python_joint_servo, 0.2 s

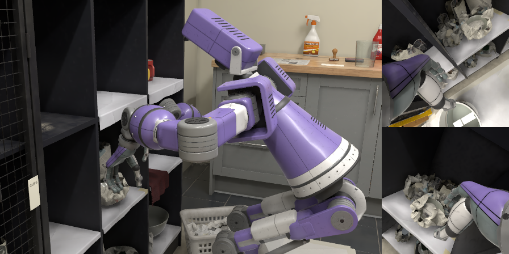R joints 86 21 -55 117 21 -85 54, 554 33 682, 11 16 -98, 96 24 15, 66, tips 15 6 124, 21 88 125, 4 87 125, -12 88 122. L joints 118 89 -81 129 76 -72 39, 426 323 701, -31 1 -95, -95 5 31, 55, tips 15 -12 124, 21 -82 125, 4 -82 125, -12 -83 122. Torso joints 175. Camera -152 1439 1245, 31 -91 -27, -94 -33 2
right.servo_j([1.495, 0.371, -0.967, 2.039, 0.363, -1.492, 0.942])
right.gripper.move(0.066)
right.move_thumb(0.015, 0.006, 0.124)
right.move_index(0.021, 0.088, 0.125)
right.move_middle(0.004, 0.087, 0.125)
right.move_ring(-0.012, 0.088, 0.122)
left.servo_j([2.053, 1.560, -1.408, 2.254, 1.326, -1.252, 0.686])
left.gripper.move(0.055)
left.move_thumb(0.015, -0.012, 0.124)
left.move_index(0.021, -0.082, 0.125)
left.move_middle(0.004, -0.082, 0.125)
left.move_ring(-0.012, -0.083, 0.122)
torso.move(0.175)

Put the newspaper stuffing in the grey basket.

right.servo_j([1.531, 0.207, -1.069, 1.813, 0.111, -1.484, 1.020])
right.gripper.move(0.067)
left.servo_j([2.053, 1.561, -1.407, 2.255, 1.327, -1.252, 0.687])
left.gripper.move(0.054)
left.move_thumb(0.015, -0.013, 0.124)
left.move_index(0.021, -0.081, 0.125)
